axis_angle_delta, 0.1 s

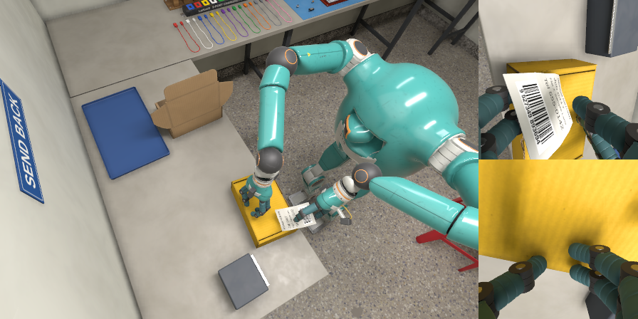R 601 23 92, 23 14 -96, -29 95 7, 20, tips 0 -20 145, 12 18 147, -12 18 147. L 493 141 148, 58 -6 -81, 81 -9 58, 33, tips 0 22 145, 12 -35 146, -12 -21 147. Base. Camera 817 239 956, -27 -40 -88, -87 49 5

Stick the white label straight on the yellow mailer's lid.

right position: -0.1 0.0 -0.9; rotation: 0.36 0.93 0.09 0.7; gripper: 2.2; thumb: 0.0 -0.1 0.2; index: 0.0 0.0 0.0; middle: 0.0 0.0 0.0
left position: 0.1 2.8 0.8; rotation: 0.11 0.99 0.01 4.8; gripper: 3.2; thumb: 0.0 0.0 0.0; index: 0.0 0.3 0.0; middle: 0.0 0.0 0.0
base: 0.0 0.0 0.0
